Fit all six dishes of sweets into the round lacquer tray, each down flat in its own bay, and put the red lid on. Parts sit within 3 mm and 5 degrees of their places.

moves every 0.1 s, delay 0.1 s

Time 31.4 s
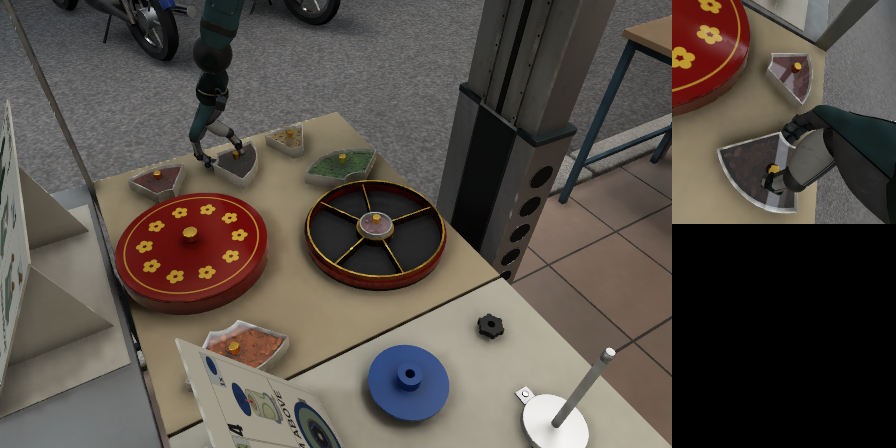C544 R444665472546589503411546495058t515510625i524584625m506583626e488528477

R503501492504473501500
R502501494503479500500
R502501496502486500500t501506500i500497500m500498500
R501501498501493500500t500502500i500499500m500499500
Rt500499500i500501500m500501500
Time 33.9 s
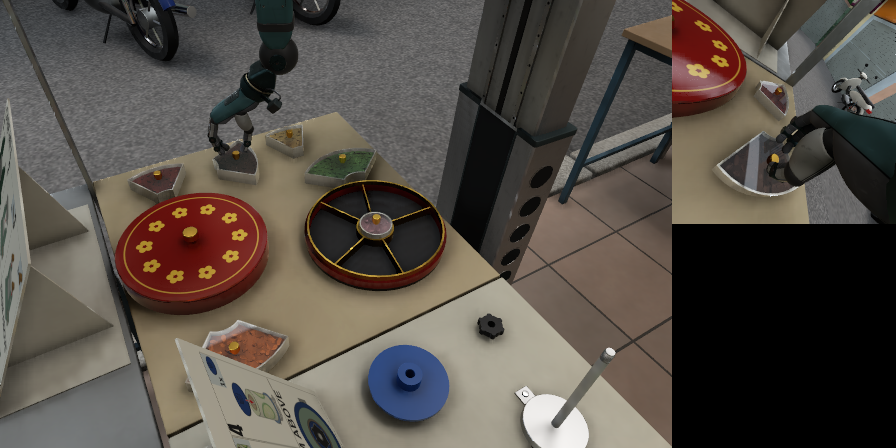C544 R449658472500600500400500497027t515528623i524574625m506566625e486518477

R500505501500501500500t500506499i500493499m500497499
R501506501t501510498i499493499m500495499
R500505501t500498501i500499500m500501501
R500505501i500500501m500504501
R500505500i501497501m500497501
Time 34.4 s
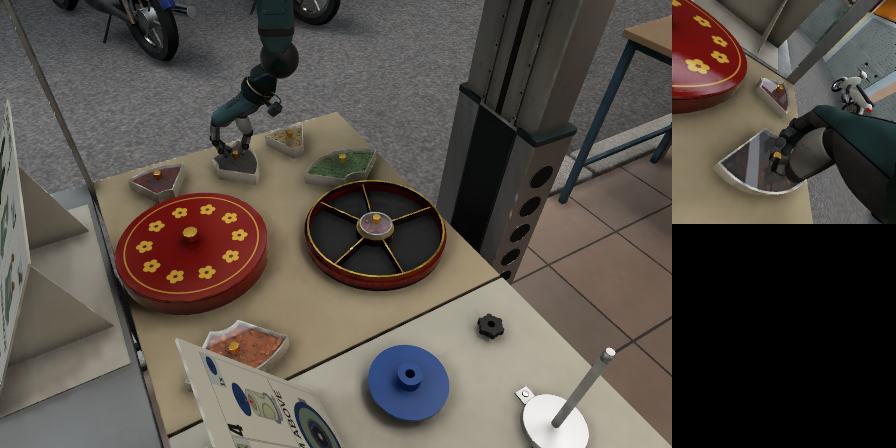C544 R449661473500600500400500498018t516532623i523567625m506563625e487520477

R500505500m500496500
R500503500i500494500
R500502500i500494500m500495500
Ri500494500
R500500500i500494500m500495500
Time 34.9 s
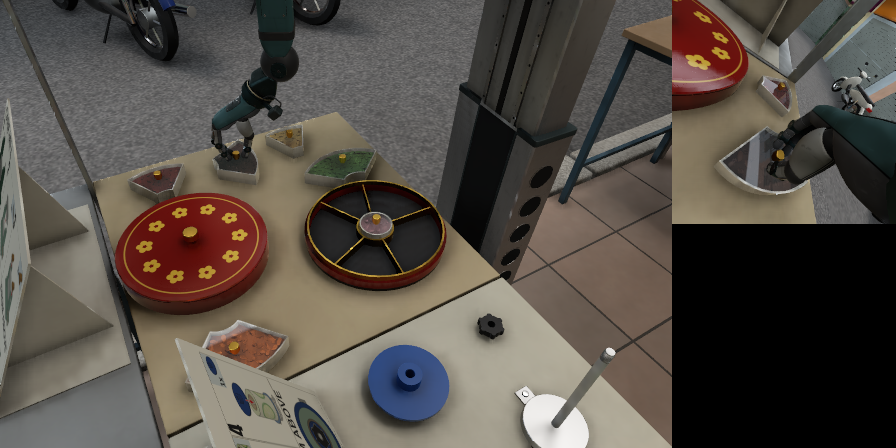C544 R449663473500600500400500498017t515528624i524561626m506559625e487522477

Ri500493500m500495500
Ri500493500m501500500
Rt500503499i499498499m500499499
Rt500507498i499498498m500498498
Rt501511497i498497497m500496498
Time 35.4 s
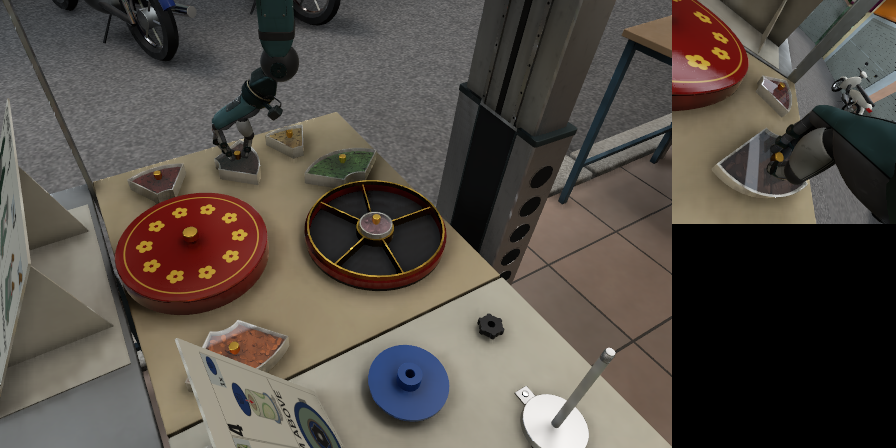C544 R449663473500600500400500498011t515528624i524553626m506556625e487522477

Rt501507499i499497499m500497499
Rt501507499i499496499
R500498500m499496499
R500489500t501508498i499495498m499495498
R502477499t501509498
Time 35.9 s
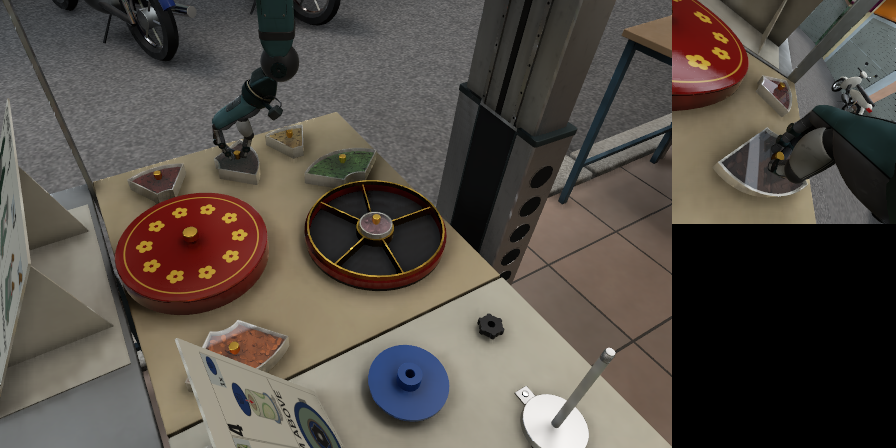C544 R449662473500600500400500498008t515531624i523554625m506555625e487522477

R511469496500499500500i499495498m500495498
R522469491500498500500
R536478485500497500500t500511497i499494498m500495498
R546488480499495499500t500512497m500494497
R552496477500494499500t501513497
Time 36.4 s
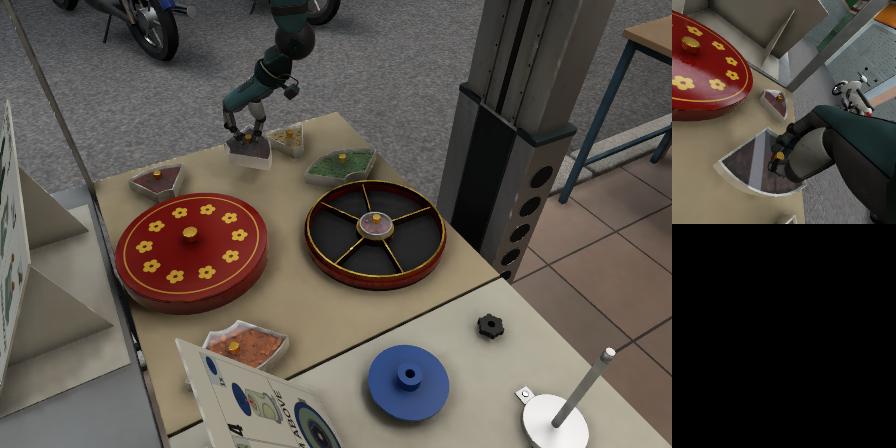C544 R460649469500600500400500495008t515531624i524553625m506554625e486509475

R553498476500493499500m500493497
R555500476500492499500
R555500476499491499500
R555500476499490499500
R555500476499488499500
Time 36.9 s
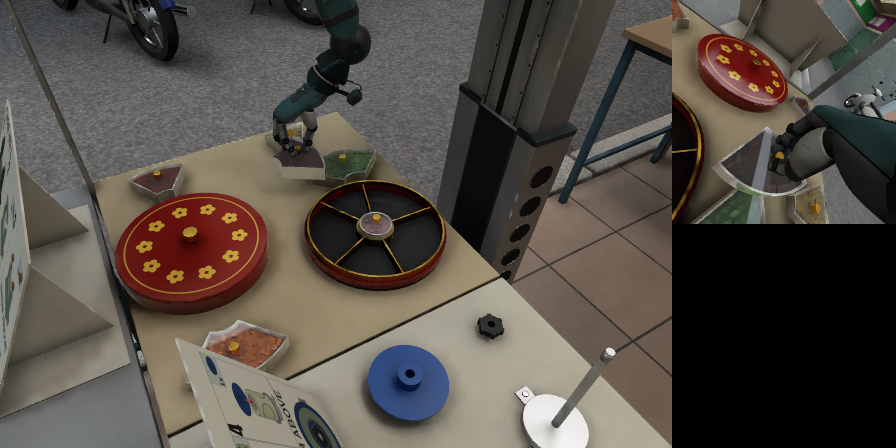C544 R488648457501600499402501481007t515531625i524553625m507554625e488511463

R555500476500487499500
R555500476499485499500
R555500475499483499500
R555500476499481499500
R551501477499481499500
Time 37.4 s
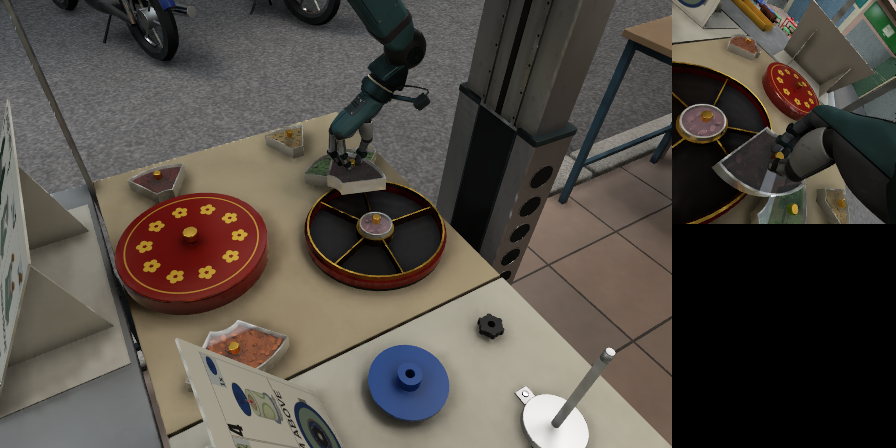C544 R515648445502600499410501456007t515531625i524553625m507554625e495520443

R546502479499481499500
R535504484499485499500
R523505490499490500500t501513496i499495498m499492496
R512504495500495500500
hold
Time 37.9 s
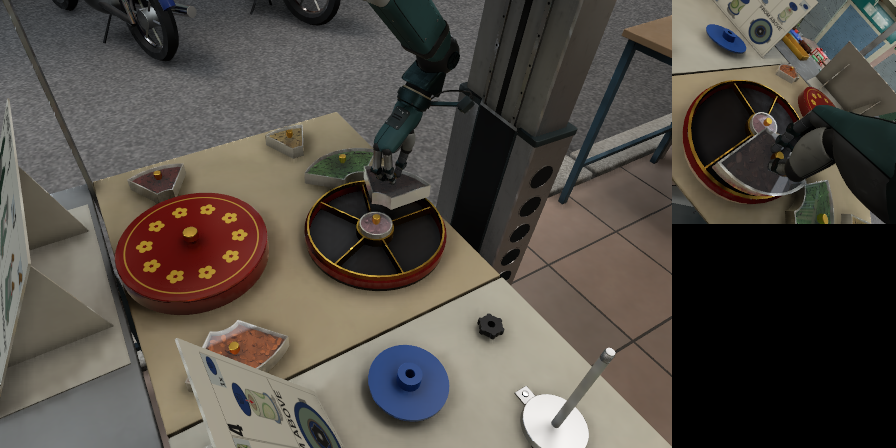C544 R533650438502600499424501435007t515531625i524553625m507554625e509528423

R501500499
R500500499500500500500
hold
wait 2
R500501499
R499502498
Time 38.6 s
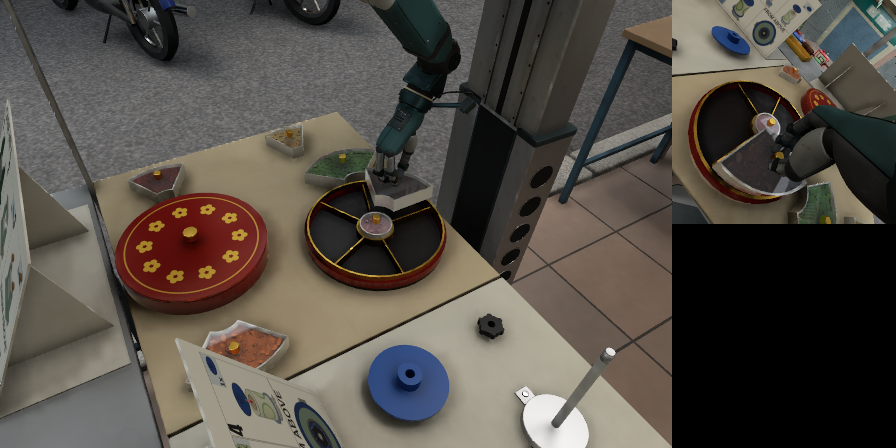C544 R534650438503600499425502434007t515532624i524553625m507554625e511528421

R498503498500500499500
R498503498
R499503499
R500503500
R500503500500500500500
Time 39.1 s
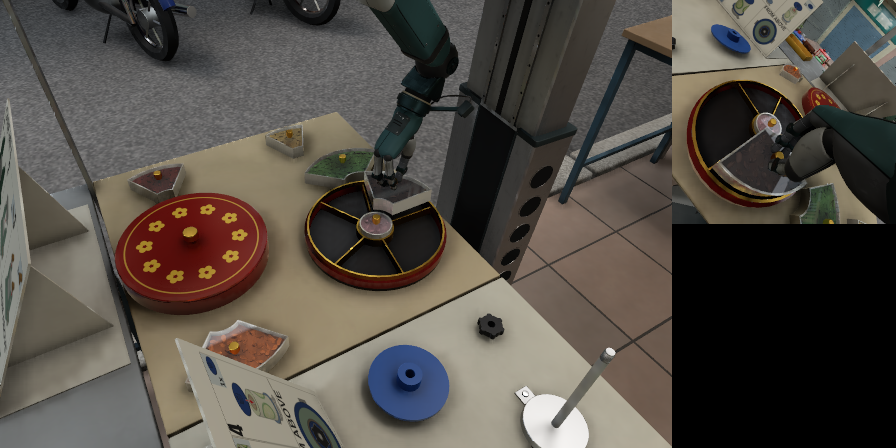C544 R533652437504600499425502434007t515532624i524553625m507554625e511529421

R500503500i498496499m499491495
R500502500
R500503501
R500503502
R501503502
